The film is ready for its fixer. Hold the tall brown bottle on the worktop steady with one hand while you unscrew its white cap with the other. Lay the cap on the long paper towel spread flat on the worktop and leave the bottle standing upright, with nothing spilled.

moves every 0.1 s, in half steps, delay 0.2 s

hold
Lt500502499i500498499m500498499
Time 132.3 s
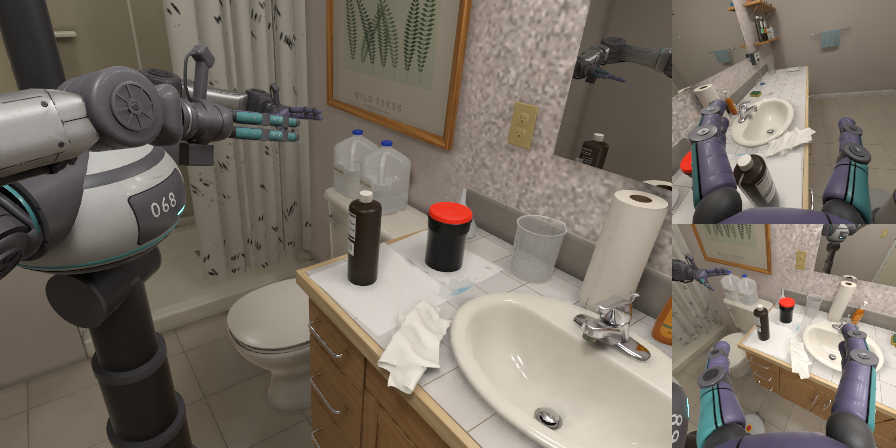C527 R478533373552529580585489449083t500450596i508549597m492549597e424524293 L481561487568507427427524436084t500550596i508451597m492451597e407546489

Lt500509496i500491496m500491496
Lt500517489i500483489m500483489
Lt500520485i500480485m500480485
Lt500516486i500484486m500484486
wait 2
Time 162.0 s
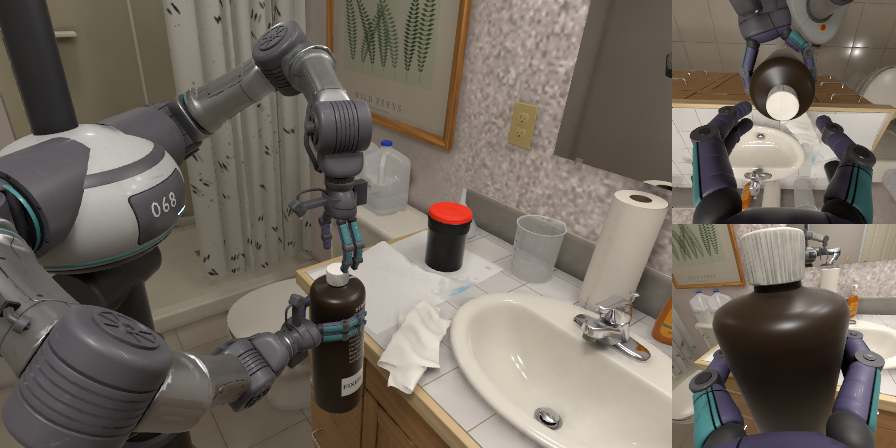C527 R501599379565500576576500435070t500460596i508541597m492542597e457561308 L501578379500600500451500587050t500531596i508470597m492470597e481521430

L498524500t500488498i500509499m500509499
Lt500501500i500501500m500501500
Lt500501500i500499500m500499500
L498500500t500499500i500501500m500501500
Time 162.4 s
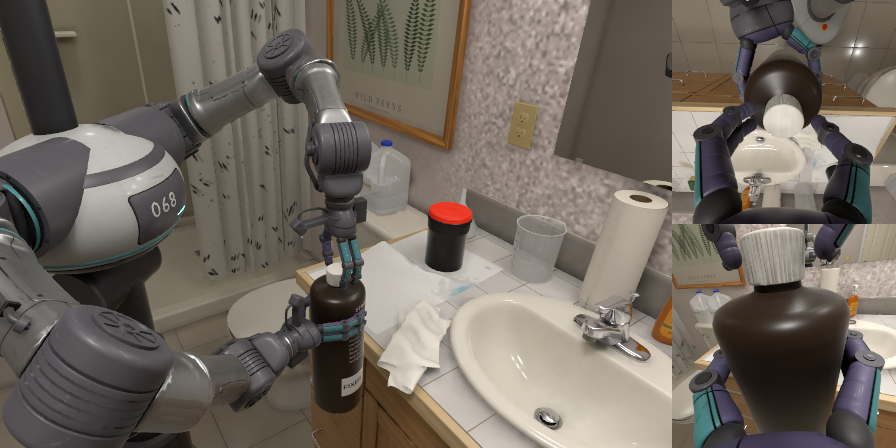C527 R501599379565500576576500435070t500460596i508541597m492542597e457561308 L501583379500600500451500587038t500525596i508476597m492476596e483524429

Lt500495500i500505500m500505500
Lt500495500i500505500m500505500
Lt500495500i500505500m500505500
Lt500495500i500505500m500505500
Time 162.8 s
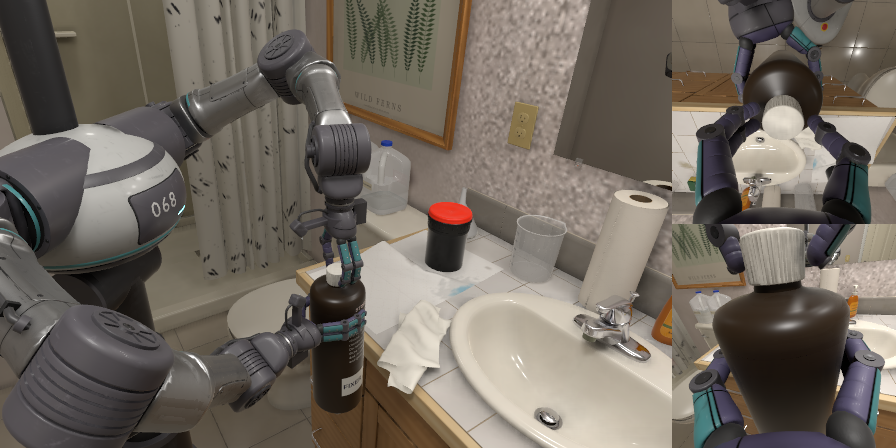C527 R501599379565500576576500435070t500460596i508541597m492542597e457561308 L501584379500600500451500587035t500524596i508477597m492477597e483525429

Lt500495500i500505500m500505500
Lt500495500i500505500m500505500
Lt500499500i500501500m500501500
Lt500487495i500511497m500510497
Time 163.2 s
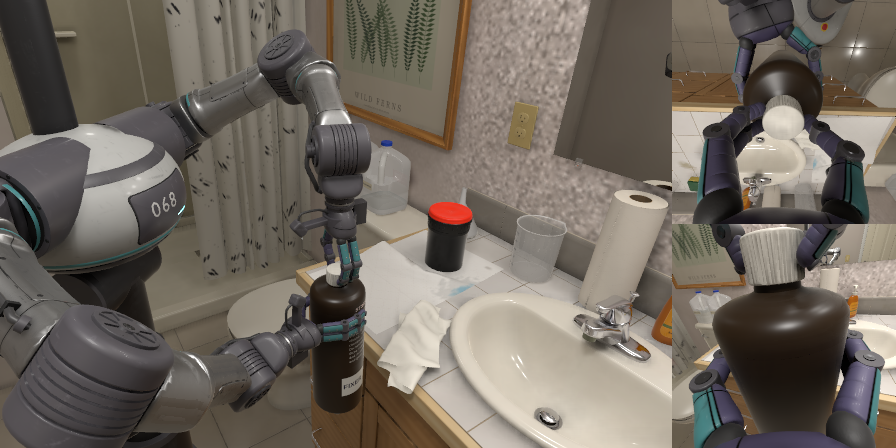C527 R501599379565500576576500435070t500460596i508541597m492541597e457561308 L501584379500600500451500587027t500519596i508481597m492482597e483525429

Lt500474487i500521492m500520492
Lt500466477i500529485m500528486
Lt500468478
Lt500470480m500525488
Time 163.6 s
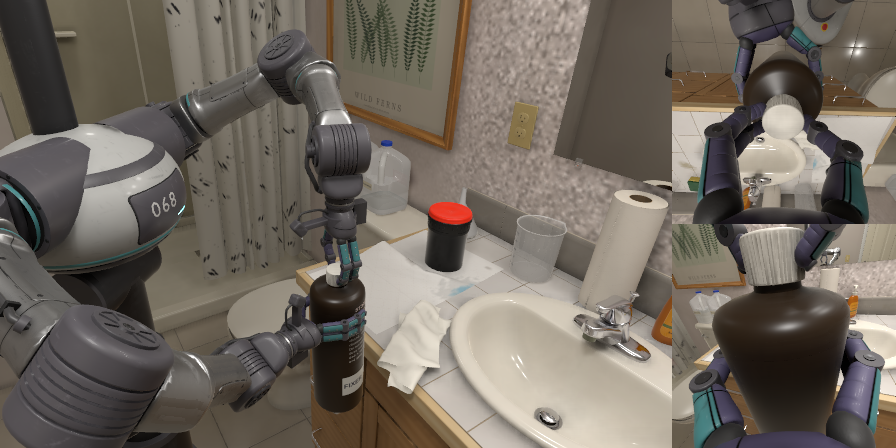C527 R501599379565500576576500435070t500460596i508541597m492541597e457561308 L501584379500600500451500587024t500517595i508482597m492483596e483525429

Lt500476487i500524490m500520492
Lt500476488
hold
Lm500520492
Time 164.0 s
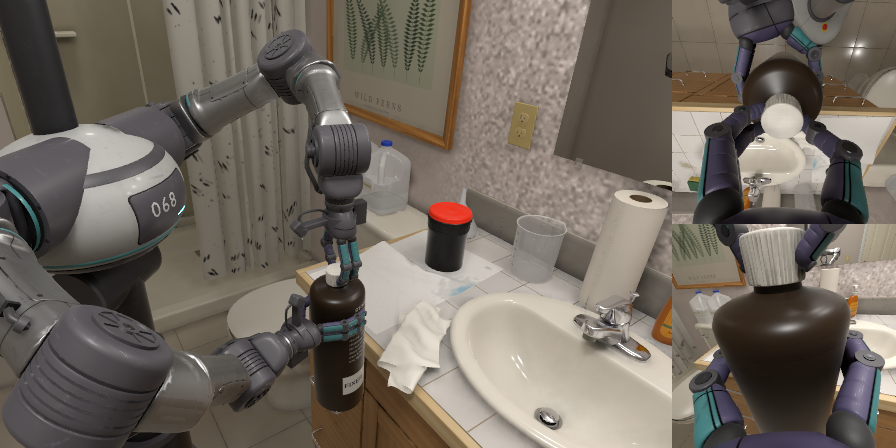C527 R501599379565500576576500435070t500460596i508541597m492541597e457561308 L501584379500600500451500587022t500516595i508482597m492484596e483525429

L498498500
L496496500
hold
hold
hold
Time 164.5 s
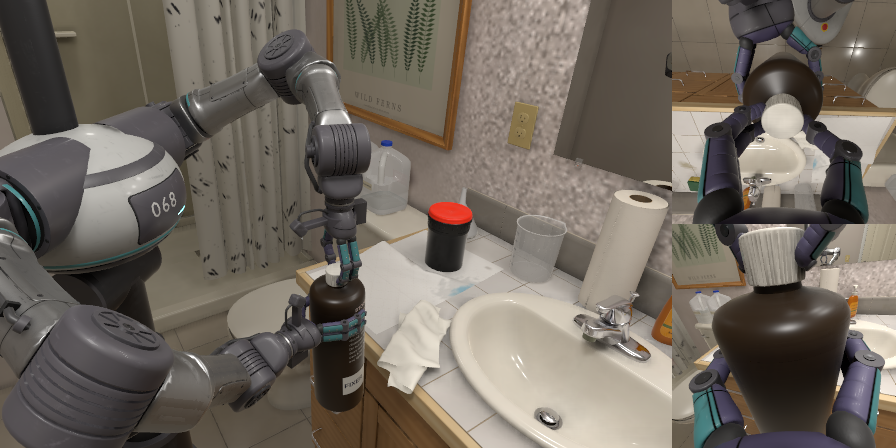C527 R501599379565500576576500435070t500460596i508541597m492541597e457561308 L501583379500600500451500587023t500516595i508482597m492484596e483524429

L498498502500492500500
L498498502500482500500
L498498502500476500500
L498498500500474500500t500473484i500526488m500522490
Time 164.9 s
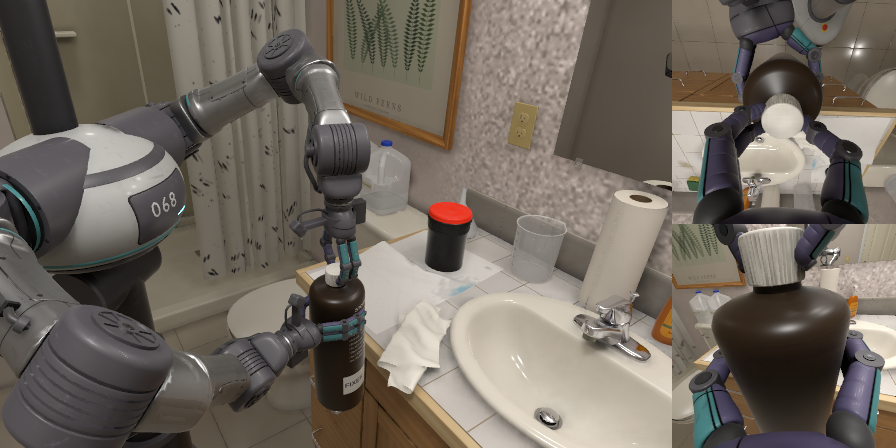C527 R501599379565500576576500435070t500460596i508541597m492541597e457561308 L501583379500600500449500586023t500516595i508482597m492484596e483524429

L498498500500474500500t500470481i500528486m500525488
L498498500500472500500t500468478i500530484m500527486
L498498500500470500500
L498496500500468500500
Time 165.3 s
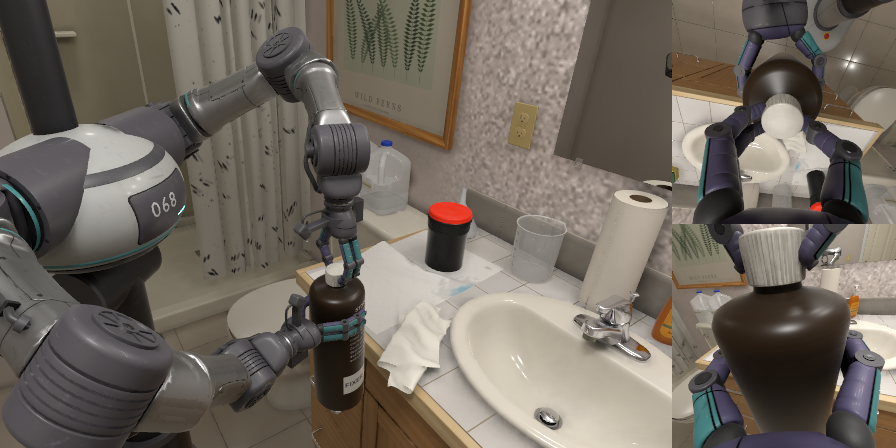C527 R501599379565500576576500435070t500460596i508541597m492541597e457561308 L501583379500600499435500576022t500516595i508482597m492484596e483524429

L498498500500466500500
L498498500500462500500
L498498500500456500500
L498498500502456500500
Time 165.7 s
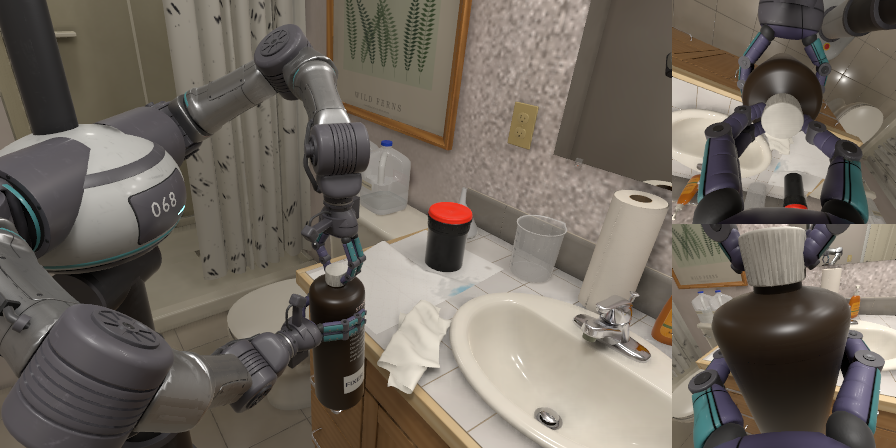C527 R501599379564500577577500436070t500460596i508541597m492541597e457561308 L501583379500600499420500560022t500516595i508482597m492484596e482523428

L498498500500470500500
Lt500471481i500528486m500524488
L498498502500498500500t500476488i500523490m500518492
hold
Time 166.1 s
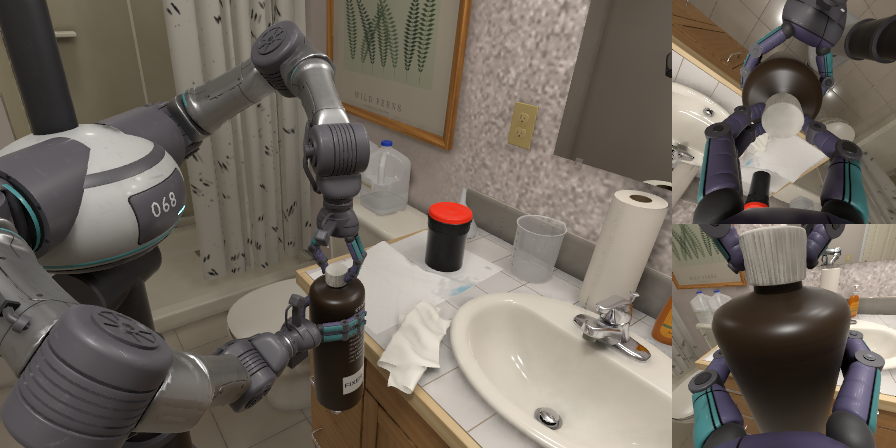C527 R501599378565500576576500435070t500460596i508541597m492541597e457561308 L501583379500600500407500536022t500516595i508482597m492485596e481521428

L498498500500496500500e494494495
L498498500500474500500m500519492
L498496500500448500500
L496498500500424500500
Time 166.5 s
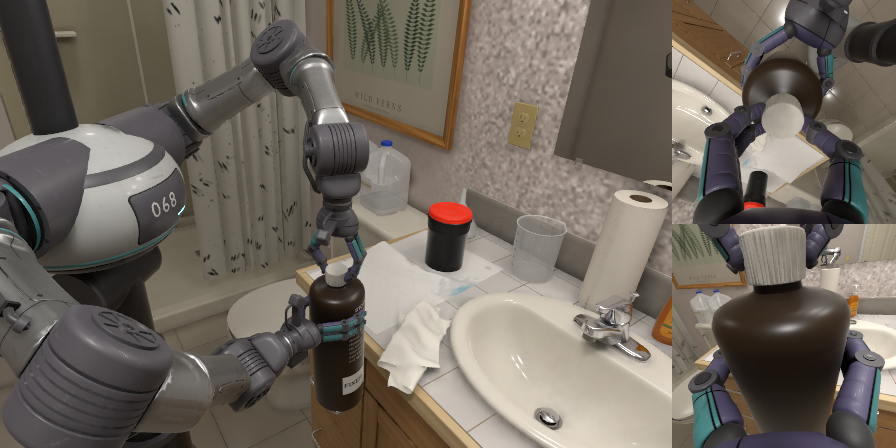C527 R501599379565500576576500435070t500460596i508541597m492541597e457561308 L501583379500600499406500535022t500517595i508482597m492485596e481521427

L496498500500406500500
L496498500500398502500e482480480
L496498498500396502500
L498496498500394500500
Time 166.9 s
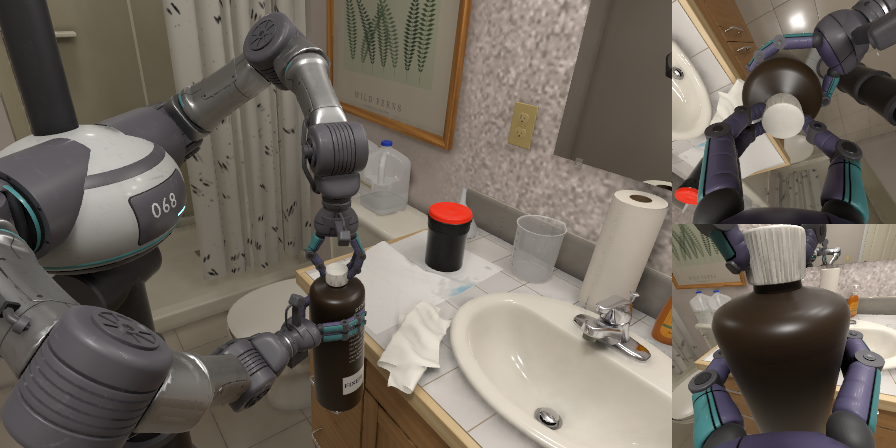C527 R501599379565500576576500435070t500460596i508541597m492541597e457561308 L501583379501600500401500484022t500517595i508482597m492485596e479518425

L498496498500394500500e493492491
L498498498500396500500e500500500
L498498498500396500500e502502500
L498498498500396500500e502502500
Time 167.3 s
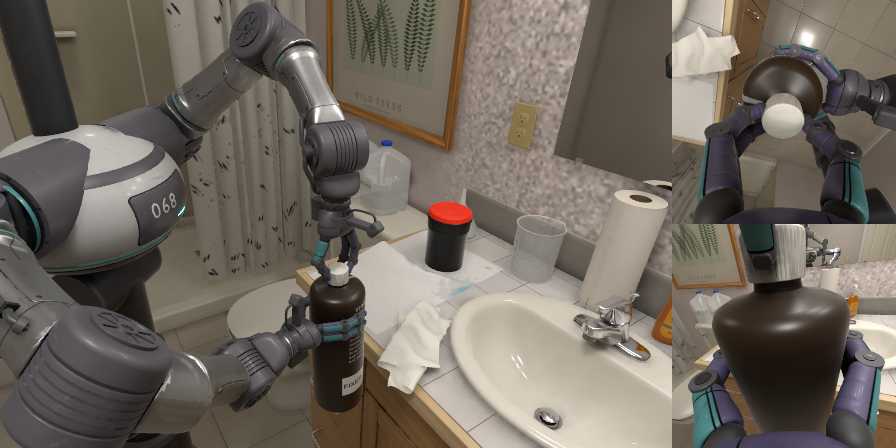C527 R501599378565500576576500435070t500460596i508541597m492541597e457561308 L500583378500600500441500420022t500517595i508482597m492485596e475515422

L498498498500396500500e502502500
L500498498500396500500
L500498498500394500500e498500496
L500496498500394500500e502502502
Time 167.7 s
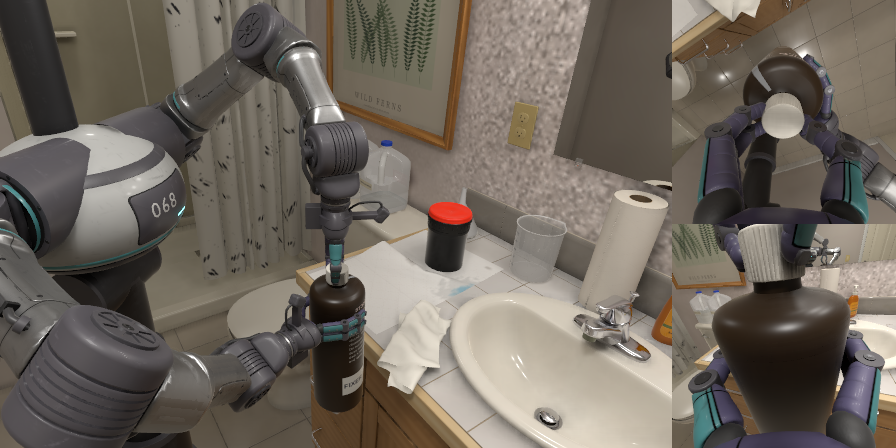C527 R501599379565500576576500435070t500460596i508541597m492541597e457561308 L500583378500600500512500401022t500517595i508482597m492485596e476516422

L502496500500396500500e504502502
L502498500500396500500e500500500
L500498500500394500500t500473485i500526488m500521490e498500498
L500498500500394500500t500474486i500525489m500520491e500500500
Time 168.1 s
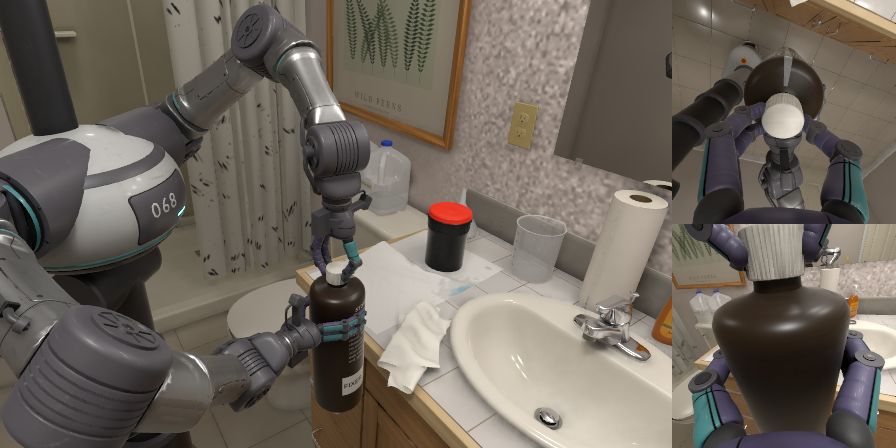C527 R501599379565500576576500435070t500460596i508541597m492541597e457561308 L501583378500600500578500437022t500517595i508482597m492485596e476516421

L500498500498396500500i500524489e502500502
L500498502498396500500t500475487i500523490m500519492e500498502
L500498502500396502500t500476488m500518492e498498500
L500498502500396502500e500500500
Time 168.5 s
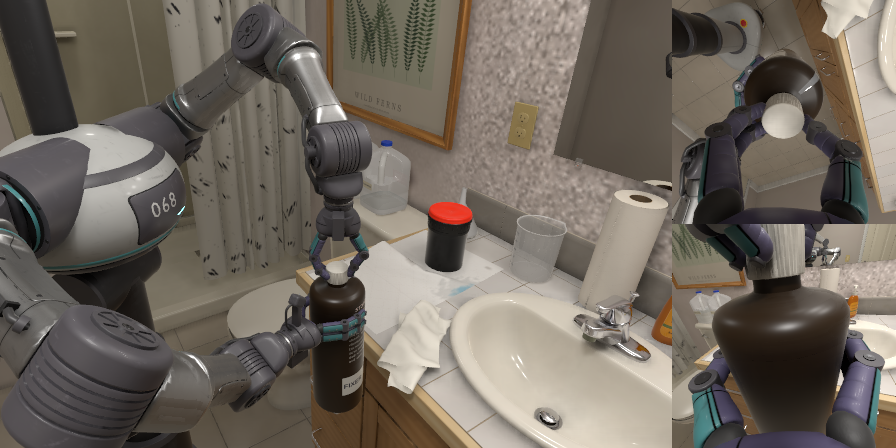C527 R501599379565500576576500435070t500460596i508541597m492541597e457561308 L501583378501600500600500509022t500517595i508482597m492485596e476516421

L500498502500394500500e502502504
L498498504500394500500e501502506
L498498502500398500500
L498498502500406500500
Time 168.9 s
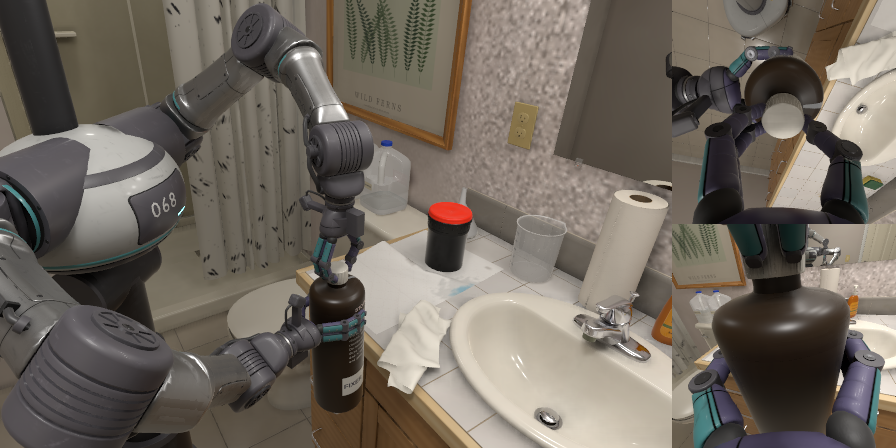C527 R501599379565500576576500435070t500460596i508541597m492541597e457561308 L502583378500600500566500576022t500517595i508482597m492485596e476516421

L498498502500420500500t500480491i500519493m500515494
L498498502500452502500t500493498i500507499m500505499
Lt500501500i500499500m500499500
hold
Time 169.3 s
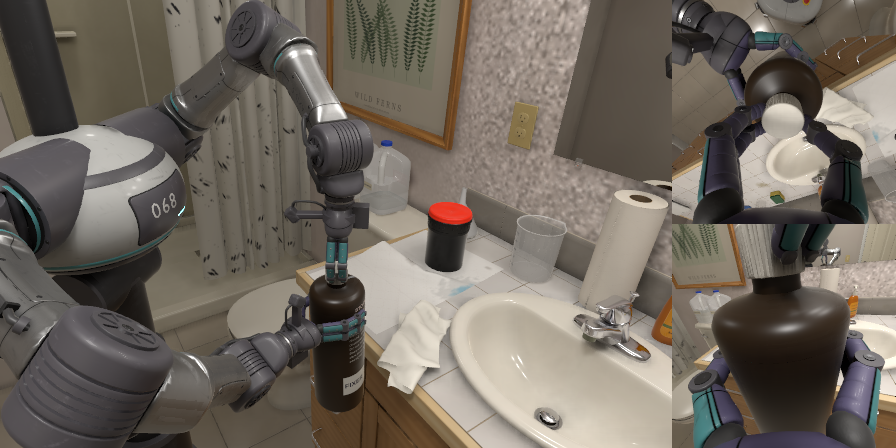C527 R501599379565500576576500435070t500460596i508541597m492541597e457561308 L502583378500600500503500600022t500517595i508482597m492485596e474514420

Li500499500
Lt500500499m500499500
Lt500502500i500497500m500498500
Lt500507500i500493500m500492500
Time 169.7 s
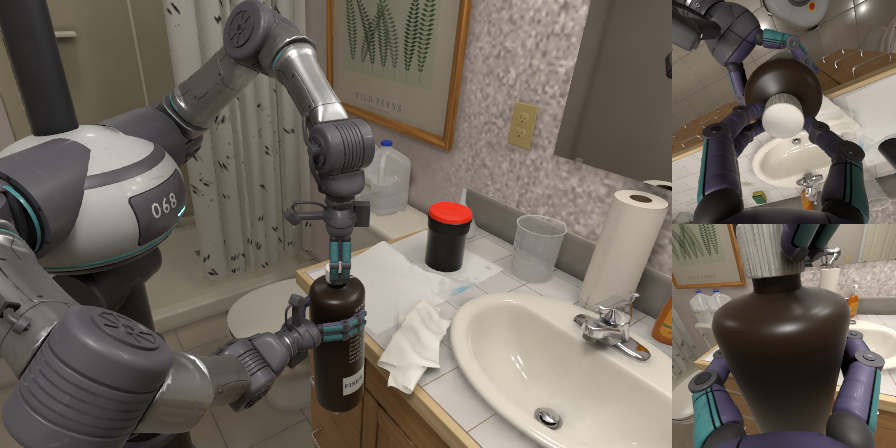C527 R501599379565500576576500435070t500460596i508541597m492541597e457561308 L502583378500600500496500600027t500519596i508480597m492483597e474514419

Lt500509501m500490500
Lt500506501i500496500m500493500
Lt500502500m500497500
hold
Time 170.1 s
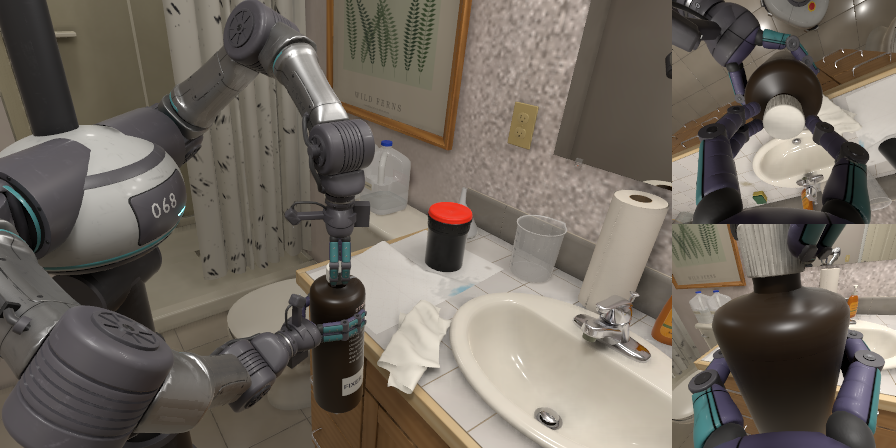C527 R501599379565500576576500435070t500460596i508541597m492541597e457561308 L502583378499600500496500600037t500524596i508475597m492477597e474514419

L498498500500502498500
L496498500500520498500
L494498499500544500500
L496498502500566500500
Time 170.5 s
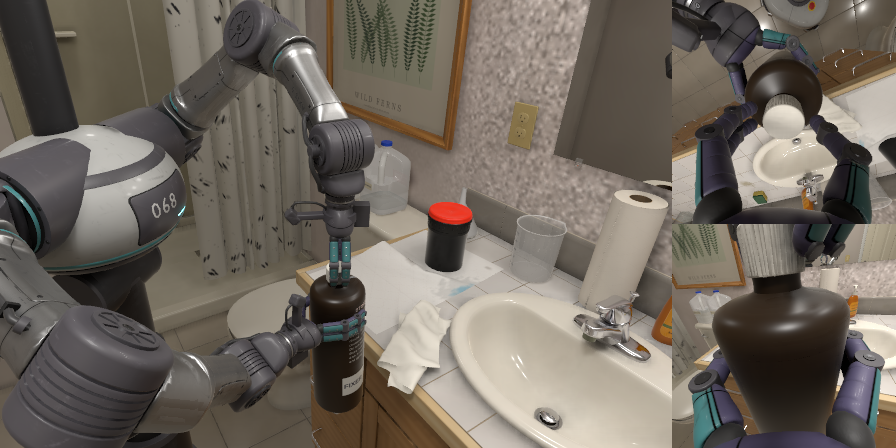C527 R501599379565500576576500435070t500460596i508541597m492541597e457561308 L502583378500600500497500600041t500526596i508474597m492474597e474514419

L498498502500580500500
L500498500500586500500
L500496498500586500500
L500496500500578500500
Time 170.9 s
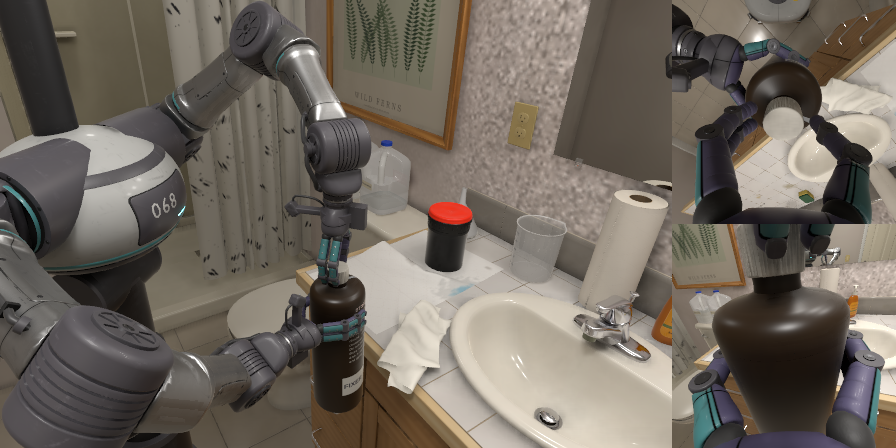C527 R501599379565500576576500435070t500460596i508541597m492541597e457561308 L501582379500600500540500592041t500526596i508474597m492474597e476515422

L498496500500566500500
L498498500500540500500
hold
hold
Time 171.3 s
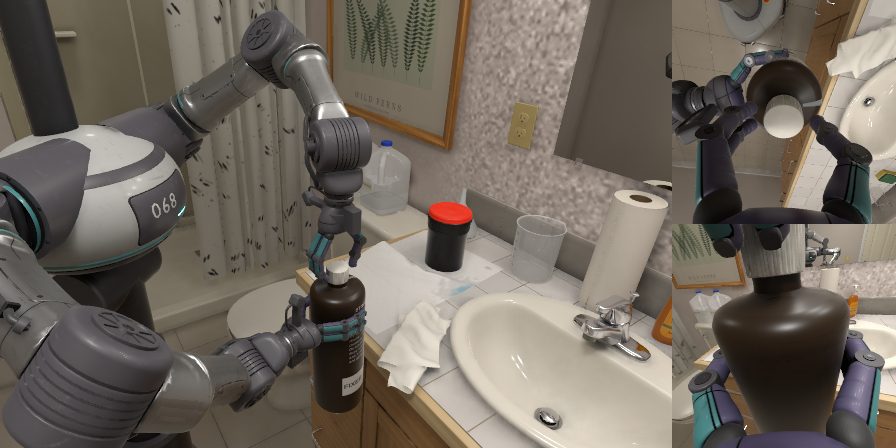C527 R501599379565500576576500435070t500460596i508541597m492541597e457561308 L501582378500600500583500556041t500526596i508474597m492474597e479518425

hold
Lt500496500i500504499m500503500
Lt500495500i500505499m500505500
Li500505500m500505500
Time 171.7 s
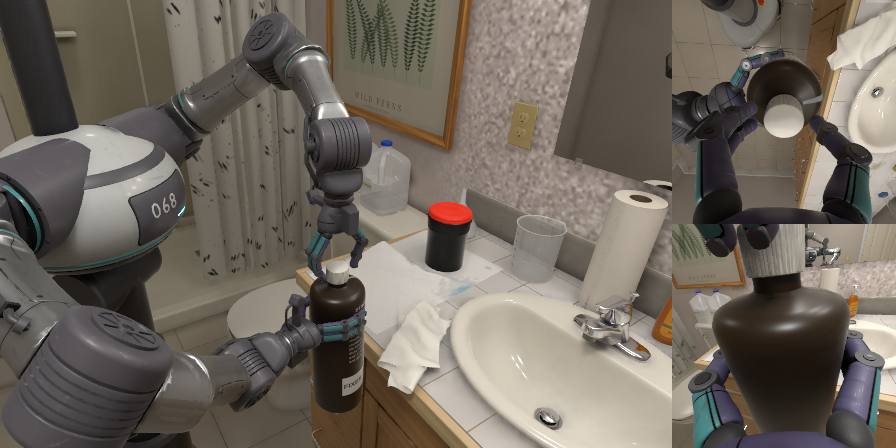C527 R501599379565500576576500435070t500460596i508541597m492541597e457561308 L501582378500600500586500551041t500526596i508474597m492474597e479519425

Lt500495500i500505500m500505500
Lt500495500i500505500m500505500
Lt500495500i500505500m500505500
Lt500501500i500505500m500505500
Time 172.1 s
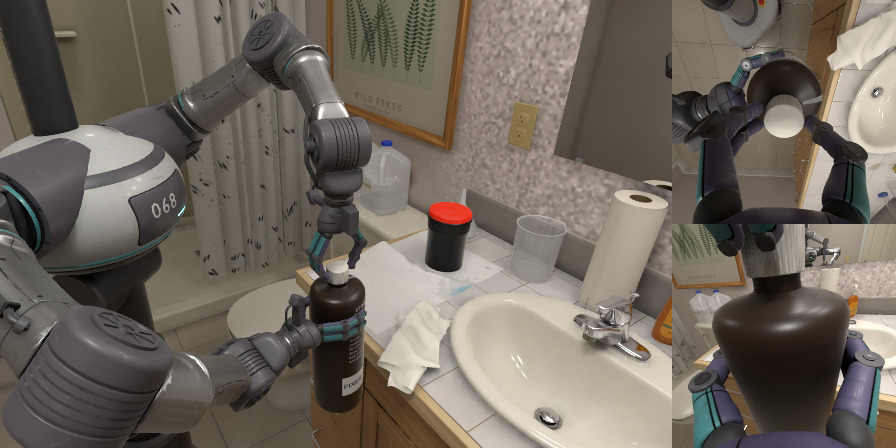C527 R501599379565500576576500435070t500460596i508541597m492541597e457561308 L501582378500600500586500551032t500521596i508479597m492479597e479519425

Lt500501500i500499500m500503500
Lt500485495i500510497m500510497
Lt500471485i500519492m500519492
Lt500465476i500527486m500526487
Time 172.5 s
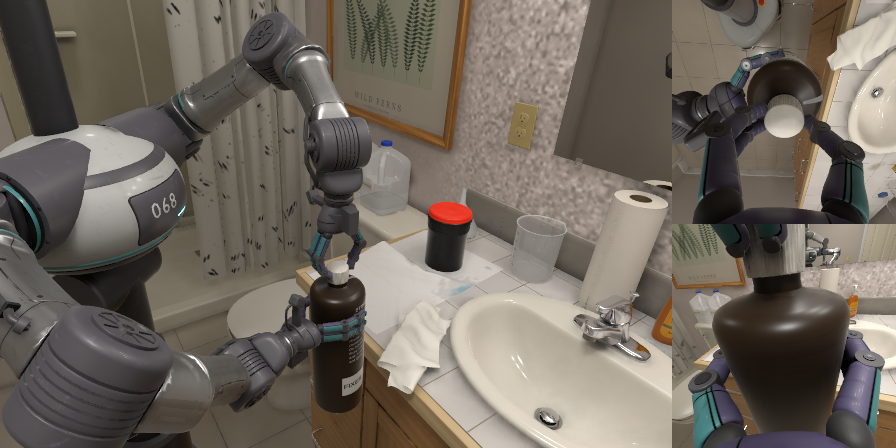C527 R501599379565500576576500435070t500460596i508541597m492541597e457561308 L501582378500600500586500551027t500521596i508482597m492483597e479519425

Lt500467477i500527486m500527486
L498498500500490500500t500468478i500528486m500528486
L498498500500468500500m500528485
L498498502500446500500
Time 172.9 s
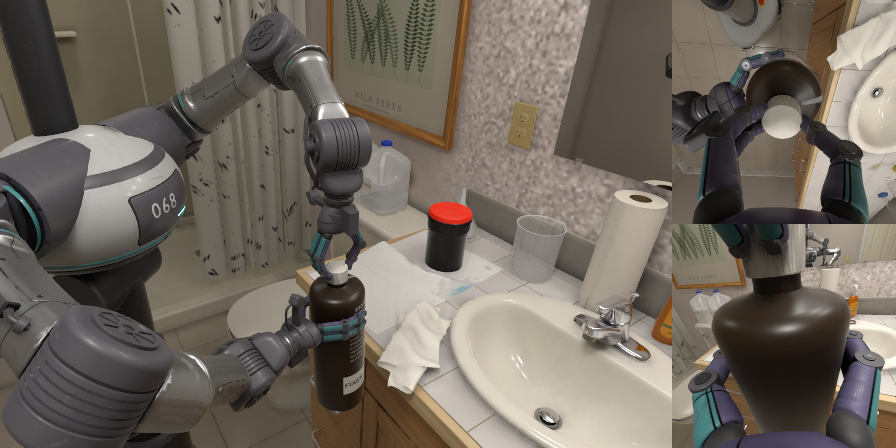C527 R501599379565500576576500435070t500460596i508541597m492541597e457561308 L501582378500600500586500551022t500516595i508483596m492483597e479519425

L498498502500426500500
L498498500500416500500
L498498500500412500500
L498498502500416500500
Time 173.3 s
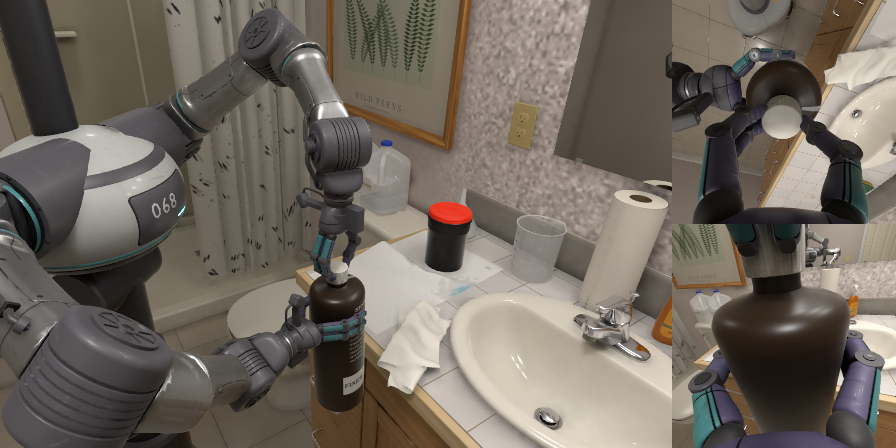C527 R501599379565500576576500435070t500460596i508541597m492541597e457561308 L501582378500600500562501578022t500516595i508483596m492483597e477517424

L498498502500426500500
L498494500500448500500
L498488500500474500500
L498488500
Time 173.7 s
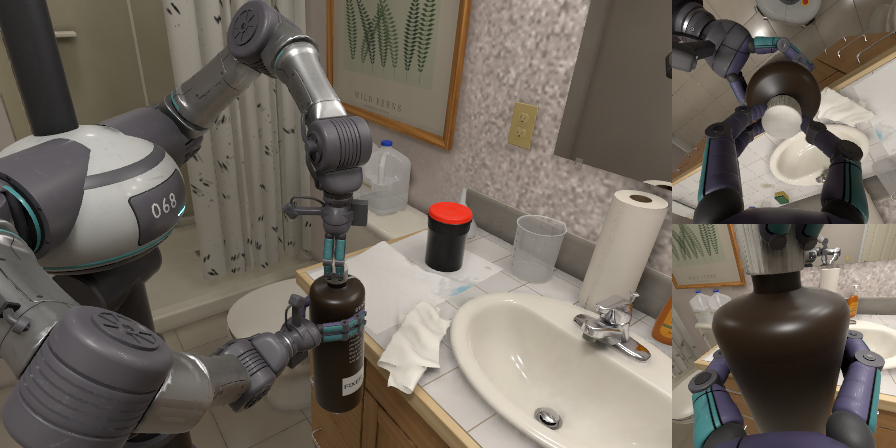C527 R501599379565500576576500435070t500460596i508541597m492541597e457561308 L501582379500600500507501600022t500516595i508483596m492483597e474514421

hold
hold
hold
L498480502
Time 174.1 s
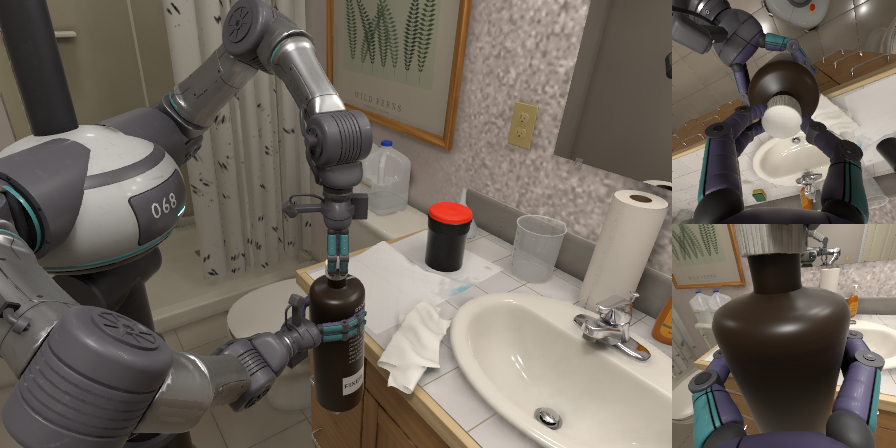C527 R501599379565500576576500435070t500460596i508541597m492541597e457561308 L501580378500600500495500600022t500516595i508483596m492483597e473513421

L499462508500502500500
L499466534500508500500
L498484564500514500500
L498502590500518500500
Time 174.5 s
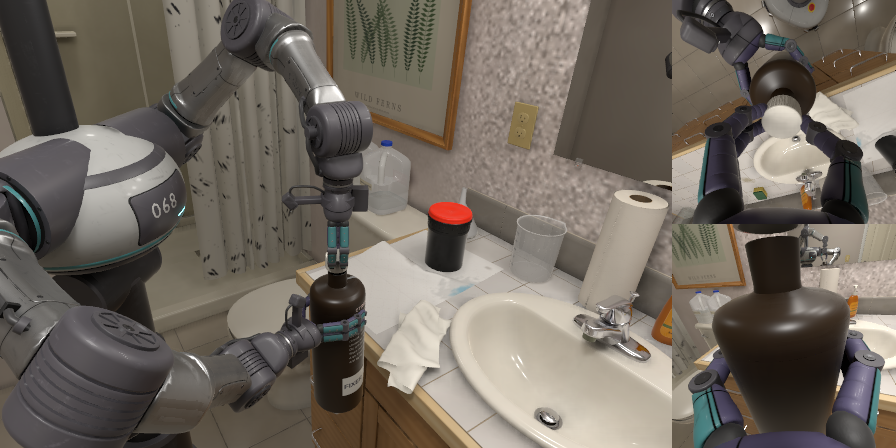C527 R501599379565500576576500435070t500460596i508541597m492541597e457561308 L501576379500600500496500600022t500516595i508483596m492483597e472512422

L499516604500522500500
L499530604500528500500
L499542600500534500500
L498554594502536500500
